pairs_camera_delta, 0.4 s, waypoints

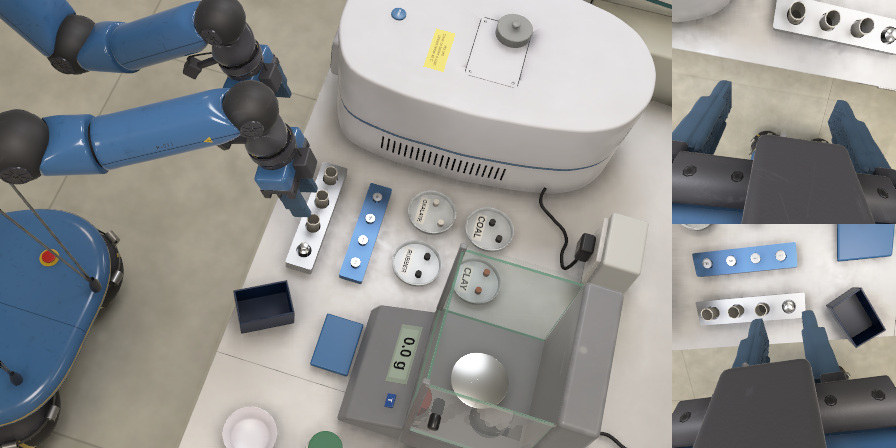R -50 -40 1381, 29 51 81, -21 86 -46, 34. L -107 -181 1502, 28 53 80, -30 84 -46, 94. Camera 1406, 5 -47 -88

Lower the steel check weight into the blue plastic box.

R: position x=-2 y=+27 z=+51 | L: position x=-3 y=+27 z=+52
